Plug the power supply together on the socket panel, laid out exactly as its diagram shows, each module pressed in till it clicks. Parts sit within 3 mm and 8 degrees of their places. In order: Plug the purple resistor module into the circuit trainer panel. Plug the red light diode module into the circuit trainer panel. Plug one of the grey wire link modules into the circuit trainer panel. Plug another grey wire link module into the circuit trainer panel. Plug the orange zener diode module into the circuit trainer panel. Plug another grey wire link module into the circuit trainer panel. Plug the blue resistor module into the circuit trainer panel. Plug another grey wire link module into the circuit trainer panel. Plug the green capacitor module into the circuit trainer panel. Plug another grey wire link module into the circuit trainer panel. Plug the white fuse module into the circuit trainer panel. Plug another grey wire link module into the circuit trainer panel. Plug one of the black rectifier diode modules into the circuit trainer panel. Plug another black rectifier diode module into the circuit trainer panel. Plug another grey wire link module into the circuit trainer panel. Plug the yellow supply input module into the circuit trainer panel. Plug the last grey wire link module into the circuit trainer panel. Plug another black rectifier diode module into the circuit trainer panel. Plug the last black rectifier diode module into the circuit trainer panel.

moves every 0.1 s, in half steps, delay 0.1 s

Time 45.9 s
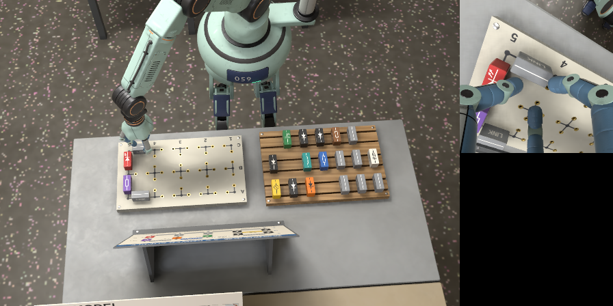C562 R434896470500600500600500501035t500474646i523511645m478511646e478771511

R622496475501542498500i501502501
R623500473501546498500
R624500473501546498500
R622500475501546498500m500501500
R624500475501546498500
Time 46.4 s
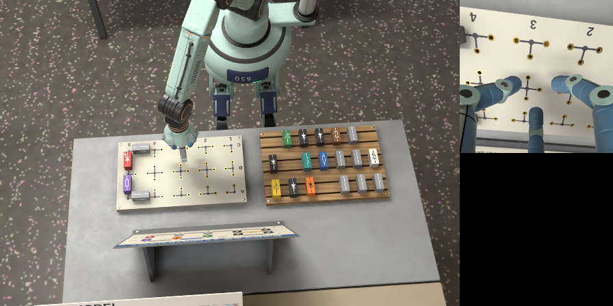C562 R467894462499600500593501462039t500473647i524514647m476513646e495764510

R624502473501546498500
R624500473501546498500
R624500473500546500500
R623500473500546500500
R624502473501546498500
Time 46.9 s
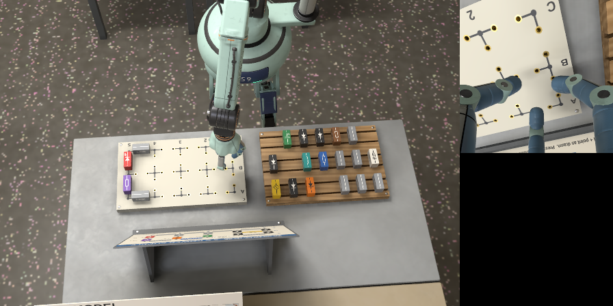C562 R501894455499600500568501427039t500473647i524514647m476514646e510763508

R623502473499546497500
R623500473499546497500
R624500473501546498500
R623500471501544498500
R619504471498540499500
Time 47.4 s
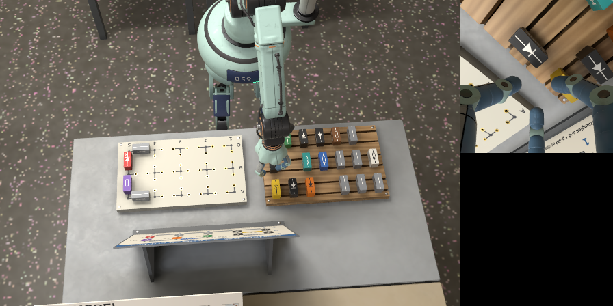C562 R538894447499600500526501404039t500473647i524514647m476514646e528768503

R606510478498528499500
R593516480501518498500
R564520485
R543524491
R520522496
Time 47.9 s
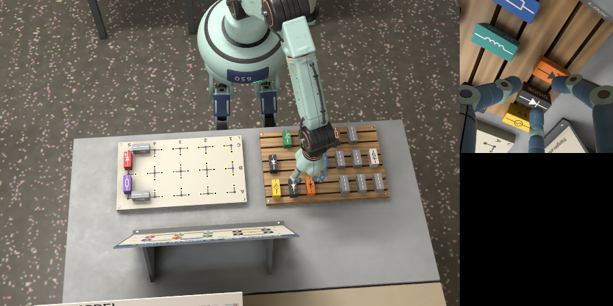C562 R562897441499600501507501400039t500473647i524514647m476514646e538775499

R508518496
R503512499498500499500
hold
hold
hold
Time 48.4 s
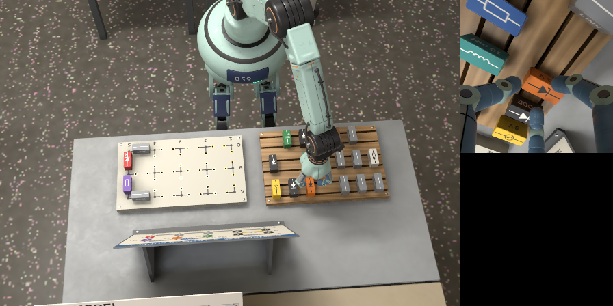C562 R565901440500600500507500400039t500473647i524514647m476514646e540778497

R498508499500502500500
R500518500
R500524500500502500500
R500526500t500506500i495497500m505497500
R500522500t500502499i498498499m502499499
